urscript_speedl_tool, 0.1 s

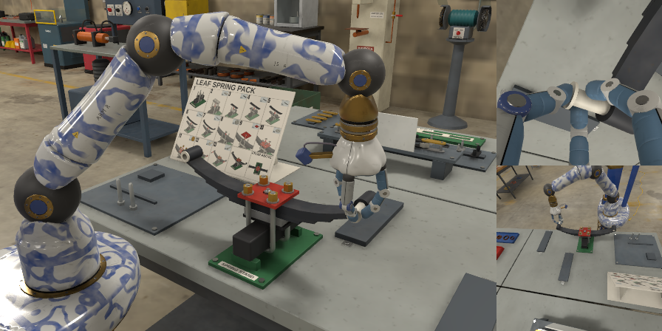R 187 384 724, 7 99 9, 55 -12 83, 13, tips 0 -12 145, 15 7 146, -13 7 146. Base. Camera 1441, -1 38 93, 100 2 0

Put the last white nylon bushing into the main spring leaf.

speedl(in_tool([0.006, 0.009, 0.003, 0.01, -0.01, 0.14]), a=5)
rq_move(255)
set_thumb([0.000, 0.000, 0.000])
set_index([0.000, 0.000, 0.000])
set_middle([0.000, 0.000, 0.000])
set_base([0.000, 0.000, 0.00])
